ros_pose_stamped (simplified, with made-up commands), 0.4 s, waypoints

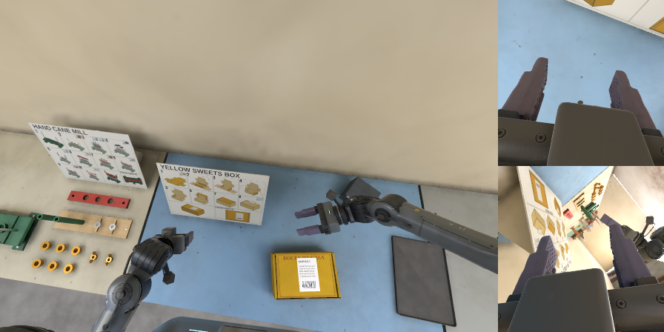R 299 -167 216, -25 87 -43, -87 0 50, 60. L 213 252 202, 26 4 -97, 12 -99 0, 70. Base. Camera 216 6 944, 36 4 -93, 10 -99 0
right_pose: {position: {x: 0.2994, y: -0.1670, z: 0.2160}, orientation: {x: -0.501, y: 0.682, z: 0.501, w: 0.182}}
right_gripper: {position: 0.0604}
left_pose: {position: {x: 0.2134, y: 0.2516, z: 0.2016}, orientation: {x: -0.990, y: -0.061, z: -0.130, w: 0.010}}
left_gripper: {position: 0.0699}
base: {forward: 0.0000, left: 0.0000, turn_left: 0.000}

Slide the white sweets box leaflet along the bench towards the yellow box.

finished: true
